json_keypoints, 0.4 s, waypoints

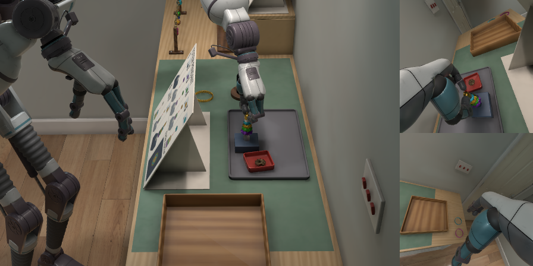R 729 -329 420, 0 0 -100, 100 0 0, 119, tips 21 -14 152, 30 130 154, 6 130 155. L 790 264 114, -1 -1 -100, -78 62 0, 7, tips 24 -39 133, 26 -78 135, 9 -55 92. Base. Camera 1518 -1173 1150, -44 70 -56, 85 52 -2
{"right": {"points": [729.3, -328.7, 539.7, 659.7, -328.8, 419.8, 798.7, -328.8, 419.6], "thumb": [21.3, -13.6, 151.9], "index": [29.9, 129.6, 153.6], "middle": [5.8, 130.3, 154.5]}, "left": {"points": [791.6, 265.3, 234.0, 779.7, 272.9, 114.1, 801.0, 256.0, 114.0], "thumb": [23.8, -38.7, 133.0], "index": [26.2, -78.0, 135.2], "middle": [8.9, -54.6, 92.5]}, "base": [0.0, 0.0, 0.000]}

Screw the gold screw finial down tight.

{"right": {"points": [729.5, -328.8, 539.6, 659.9, -329.0, 419.7, 798.9, -329.0, 419.5], "thumb": [21.2, -13.5, 151.9]}, "left": {"points": [788.8, 264.9, 234.2, 775.3, 268.5, 114.3, 800.9, 262.1, 114.2], "thumb": [24.0, -38.9, 133.0], "index": [26.4, -77.3, 135.1], "middle": [8.1, -53.9, 91.9]}, "base": [-0.1, -0.1, 0.000]}
